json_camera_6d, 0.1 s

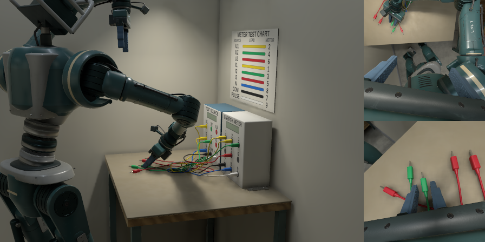R -146 184 1738, -61 70 37, 36 -16 92, 25. L -210 -267 1474, 4 100 5, 1 5 -100, 110. Base. Camera 520, 1 -98 -19
{"right": {"position": [-0.146, 0.184, 1.738], "rotation": [-0.700, -0.697, 0.155, 0.365, -0.163, 0.917], "gripper": 0.025}, "left": {"position": [-0.210, -0.267, 1.474], "rotation": [0.999, -0.039, 0.009, 0.010, 0.049, -0.999], "gripper": 0.110}, "base": [0.000, 0.000, 0.000]}

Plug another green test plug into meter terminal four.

{"right": {"position": [-0.146, 0.186, 1.739], "rotation": [-0.701, -0.696, 0.155, 0.365, -0.163, 0.917], "gripper": 0.001}, "left": {"position": [-0.210, -0.267, 1.475], "rotation": [0.999, -0.038, 0.008, 0.010, 0.049, -0.999], "gripper": 0.110}, "base": [0.000, 0.000, 0.000]}
